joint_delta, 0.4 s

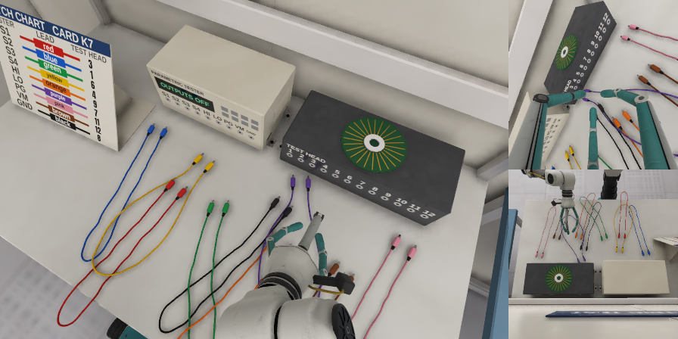R joints 71 78 -43 128 -117 80 50, 575 -315 157, 73 -4 -69, -69 4 -73, 35, tips 0 -24 200, 21 12 200, -21 12 200. Torso joints 263. Base. Camera 386 -288 724, 40 21 -89, 47 -88 0

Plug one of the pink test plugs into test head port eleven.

R425612479404526332416500t500501500i500500500m500500500 B500500500
